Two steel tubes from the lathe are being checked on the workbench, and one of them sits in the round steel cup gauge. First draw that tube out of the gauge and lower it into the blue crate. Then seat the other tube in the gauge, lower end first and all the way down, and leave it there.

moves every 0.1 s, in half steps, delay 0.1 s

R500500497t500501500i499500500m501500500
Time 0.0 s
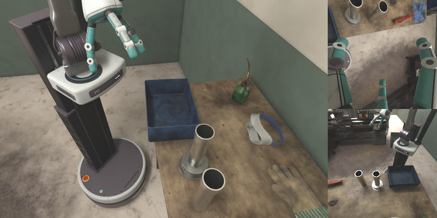C548 R482557336537582457451477416119t500431623i559534623m441534623e424519403

R510510498501496501500t500512500i490494500m510494500
R525526499503492503500
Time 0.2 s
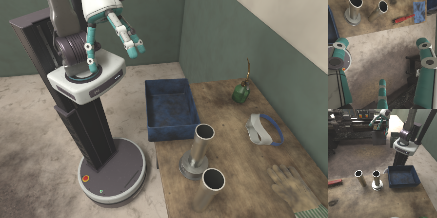C548 R482557336537582457451477416119t500432623i558534623m442534623e424519403

R547548500504486507500t500510499i491495499m509495499
R567566502507480510500t500507499i491495499m509495499
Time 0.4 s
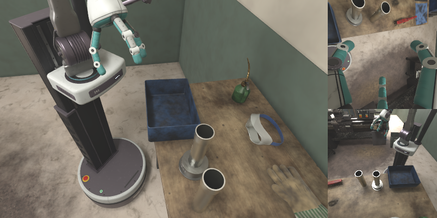C548 R485560336537583459454478414102t500442623i550529624m450529624e425520402

R581580505509476511500t500506500i496498500m504498500
R587586507507476513500t500505500i496497500m504497500
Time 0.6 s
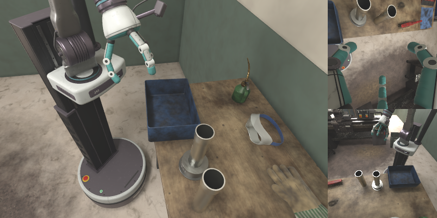C548 R492567337537586464462478410093t500446623i546526623m454526623e429520398

R588586509507476513500t500500501i495497500m505497500
R588586509507478513500t500508501i480488498m520488498
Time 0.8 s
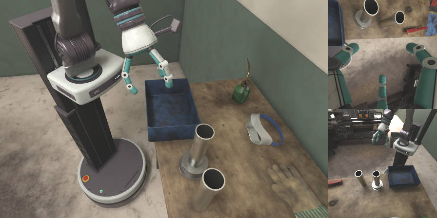C548 R498574337536588468468479408090t500449623i545526623m455526623e435521393

R588586509506478511500t500502500i499499500m501499500
R589586510506478511500t500505499i496498500m504498500
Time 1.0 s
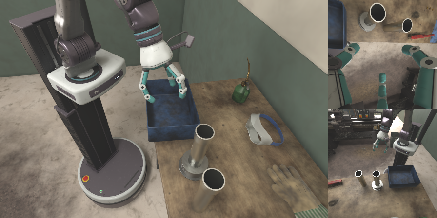C548 R507583338534590473477480405079t500450624i538522623m462522623e442523388

R587582510506480511500t500498499i509505500m491505500
R584580510506482511500
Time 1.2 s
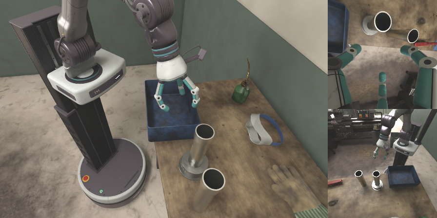C548 R517594339531593479487482403074t500453623i536521623m464521623e451527384

R568568509505486510500t500498500
R551550507503488506500
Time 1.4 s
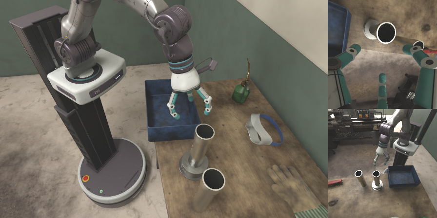C548 R526602340528594482493484402081t500452623i541523623m459523623e460533380

R528528505
R511510502500498500500
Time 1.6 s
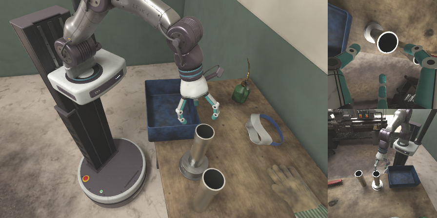C548 R530606341526595484497484401083t500451623i542524623m458524623e465538378

hold
R497498500
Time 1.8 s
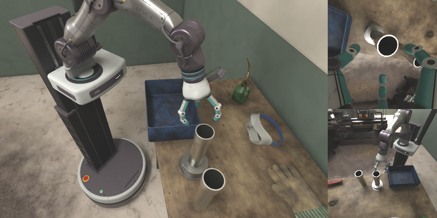C548 R531607341526595484497485401084t500451623i542524623m458524623e467539378

hold
hold
hold
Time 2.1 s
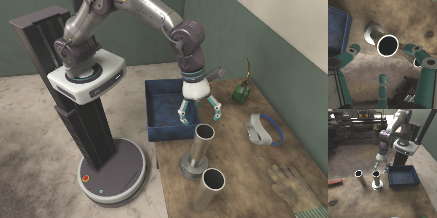C548 R531607341526595484497485401084t500451623i542524623m458524623e467539378

R496498499
R494498497
hold
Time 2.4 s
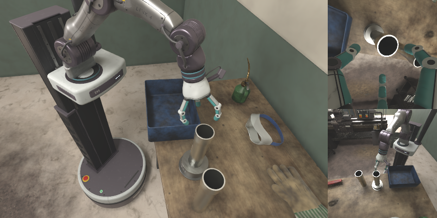C548 R531607341526595484497485401084t500451623i542524623m458524623e467539378

hold
R498498496
R509500484
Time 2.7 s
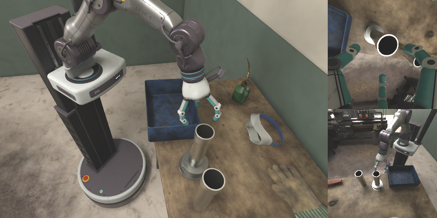C548 R531607341526595484497485401084t500451623i542524623m458524623e467539378

R520508473501502501500
R525532471506502508500
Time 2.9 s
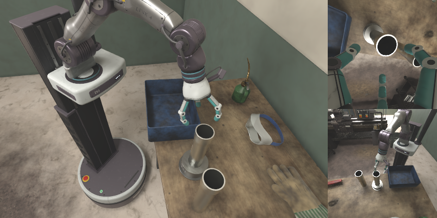C548 R532607340526595484497484401084t500451623i542524623m458524623e468540377

R521558475510502515500
R512574484512500519500
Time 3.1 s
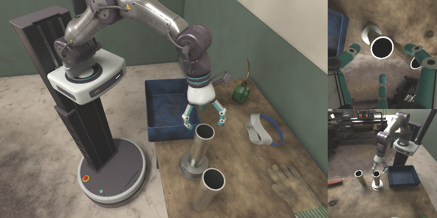C548 R534609337524596485497486401084t500451623i542524623m458524623e472545374

R504576490512500519500t500507500i494497500m506497500
R500568494509500514500i490494500m510494500
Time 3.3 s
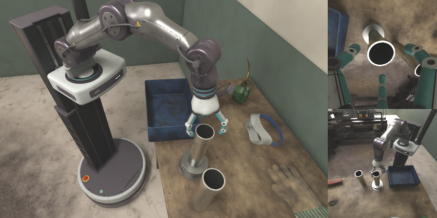C548 R536615336519598488497489401084t500451623i542524623m458524623e477554370

R499558499506500508500t500511500i494497500m506497500
R497548500t500507500i495497500m505497500
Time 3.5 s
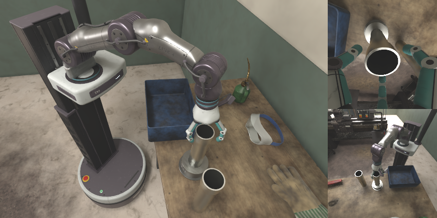C548 R536624335511599493498493400074t500456623i538522623m462522623e481561368

R497538500501500501500t500501500i494497500m506497500
R496522499t500510498i480489496m520489496
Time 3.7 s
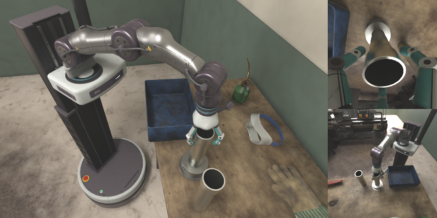C548 R537629335509599494498494400066t500462623i535520623m465520623e482565367

Rt500506499i494496499m506496499
Rt500500501i503502501m497502501
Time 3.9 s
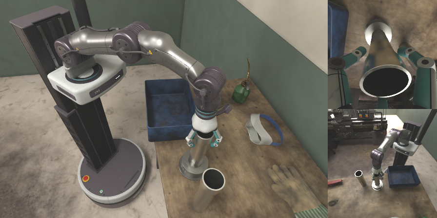C548 R536632335509599495498495400055t500463623i528516622m472516622e482566367

R497498500t500503500i495497500m504497500
Rt500516496i479488493m520488493
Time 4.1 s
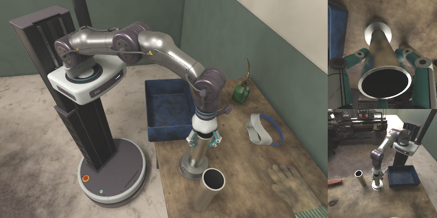C548 R536632335509599494498495400051t500466623i528516622m473516622e482566367

Rt500528489i466481481m534481481
Rt500529487i465480477m535480477
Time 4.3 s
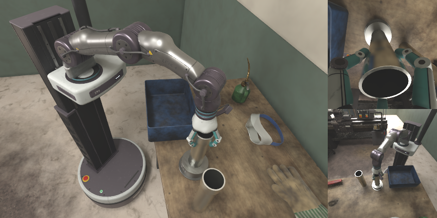C548 R536632335509599494498495400047t500468623i526515623m475514622e482566367

hold
hold
R497478500
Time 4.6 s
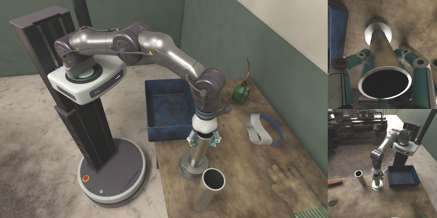C548 R536633335509599495498495400045t500470622i525514622m476514622e482566367

R497458500
R497438500
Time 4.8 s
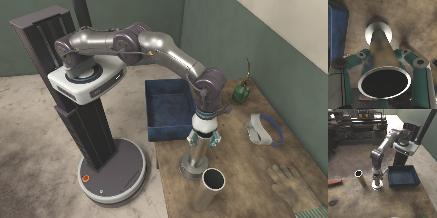C548 R537631335508600495498495400045t500470622i525514623m476514622e482566367

R494430503
R490410510498500496500
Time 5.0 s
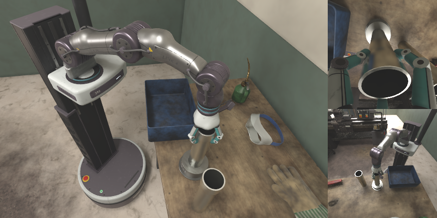C548 R537626335508600495498495400045t500470622i525514623m476514622e482565367

R488402519497498494500
R484396529496496493500
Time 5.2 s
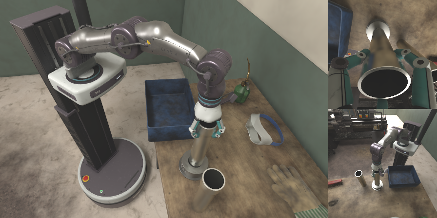C548 R537620335509599495498495400045t500470622i525514622m476514622e481563368

R480402539496494493500
R475412559497490494500
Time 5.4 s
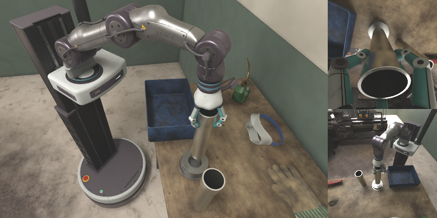C548 R536611338511599493499493400045t500470622i525514622m476514622e479556370

R468430580498486496500
R462454596500484500500
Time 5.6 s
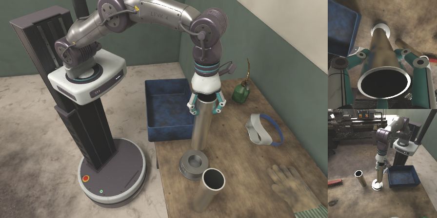C548 R534602343514599492502492400045t500470622i525514622m476514622e475548375

R459476604501482501500
R458490609502478504500
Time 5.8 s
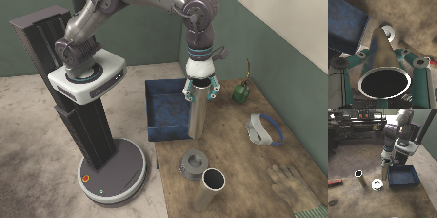C548 R529597355515599493509492401045t500470622i525514622m476514622e469540381

R461494609502476504500
R461494609502476504500
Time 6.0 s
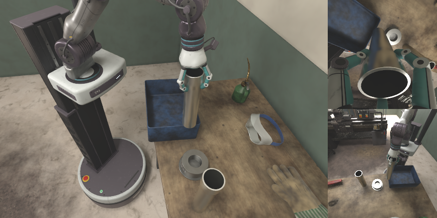C548 R525597366514599495517492402045t500470622i525514622m476514622e464534387

R459492610501474501500
R458492612500472503500
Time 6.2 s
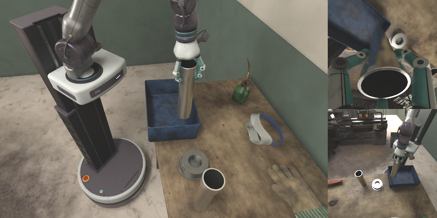C548 R522597376513599496525493404045t500470622i525514622m476514622e460530392

R459492610502470504500
R463498606502470504500
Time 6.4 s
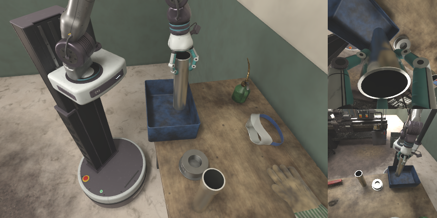C548 R518597387513599498535493407045t500470622i525514622m476514622e456527397

R469504594500472503500
R478516561501482501500
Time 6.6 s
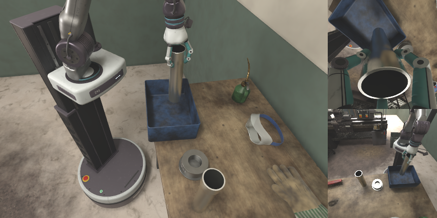C548 R515597395512599499542494410045t500470622i525514622m476514622e452525400

R488524527
R496518507
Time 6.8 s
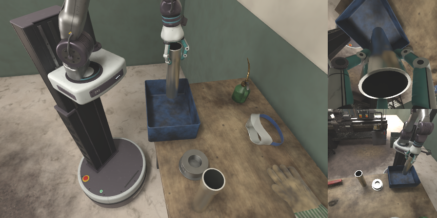C548 R512600403511599500549494413045t500470622i525514622m476514622e451525403

hold
R497494500
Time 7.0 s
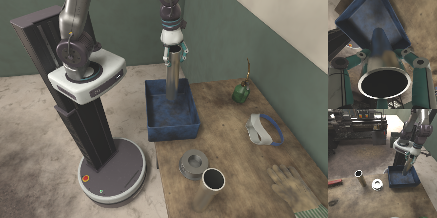C548 R512602403511599500549494413045t500470622i525514622m476514622e452525403

hold
hold
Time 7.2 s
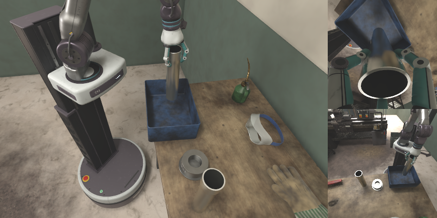C548 R512603403511599500549494413045t500470622i525514622m476514622e452525403

hold
R497510497501498501500
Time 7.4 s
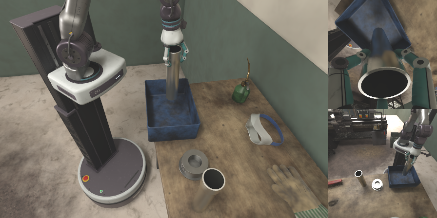C548 R512603403511599500549494413045t500470622i525514622m476514622e452525403

R497532497500498503500
R497556497500500503500
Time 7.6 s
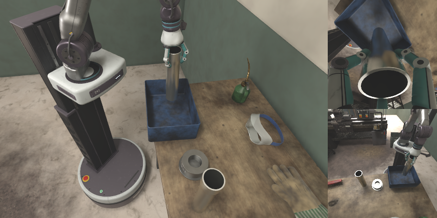C548 R512604403511599500550494413045t500470622i525514622m476514622e452525403

R497570497
R497578497501500501500
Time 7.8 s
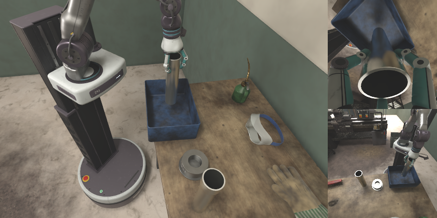C548 R513612403509600500550495414045t500470622i525514622m476514622e455526403

R496578499
R496566499500500500500
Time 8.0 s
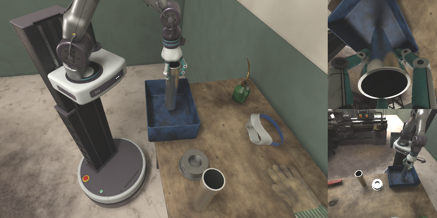C548 R513621403509600500550495414045t500470622i525514622m476514622e460529403

R496548499
R496528499
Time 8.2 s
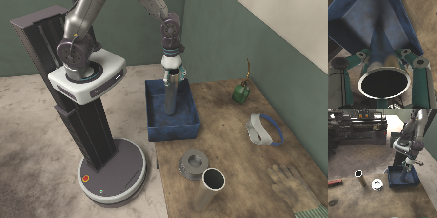C548 R513627403509600500550496414045t500470622i525514622m476514622e464531403

R494516500
R496510499
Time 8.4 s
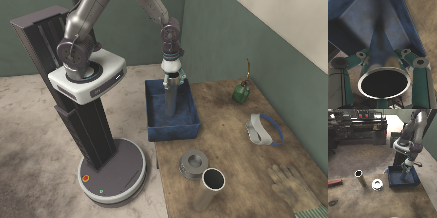C548 R513631403509600500550496414045t500470622i525514622m476514622e466533403

R496508499
R496502499
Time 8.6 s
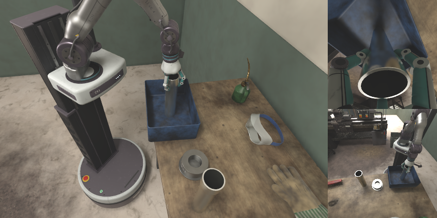C548 R512633403509600500550495414045t500470622i525514622m476514622e468534403

hold
hold
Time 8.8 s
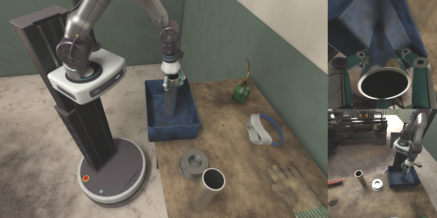C548 R512633403509600500550495414045t500470622i525514622m476514622e468534403

R497506497t500521492i472485485m527485485
Rt500507498i490494497m510494497
Rt500499500i501500500m499500500
Rt500497500i502501500m497502500
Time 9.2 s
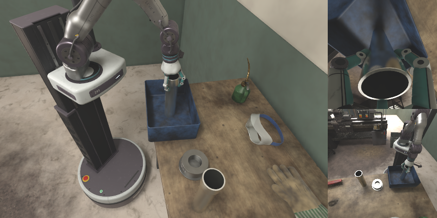C548 R512633403509600500550495414046t500469622i525515622m476514622e468534403

Rt500495500i503502500m496502500
Rt500485500i512507500m486508500
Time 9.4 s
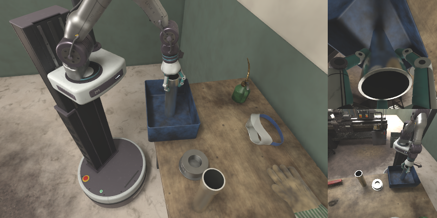C548 R512633403509600500550495414049t500468622i528516623m474515622e468534403

Rt500488501i514508500m488507501
Rt500493501i509505500
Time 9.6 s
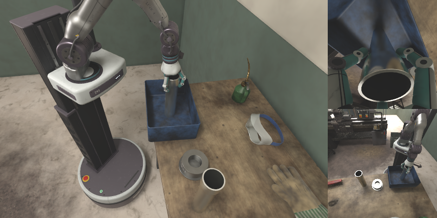C548 R512634403509600500550495414054t500465622i529517623m472516622e468534403

Ri503502500
hold
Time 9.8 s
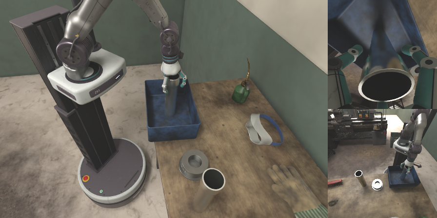C548 R512634403509600500550495414076t500455623i539523623m463522623e468534403

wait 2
R499476499500500497500t500496500i503502500m496502500
R497450500500500494500
